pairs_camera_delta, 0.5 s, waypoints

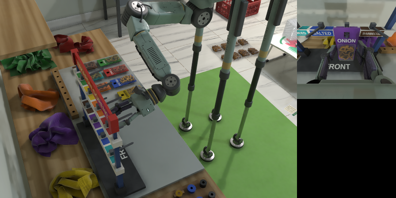R -123 76 1150, -85 52 -9, -45 -61 65, 57. Base. Camera 1742, 0 -73 -68

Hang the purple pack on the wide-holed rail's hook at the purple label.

position x=-14 y=+7 z=-1 rotation rx=+0.0 ry=+0.1 rz=+0.0 grip=+15
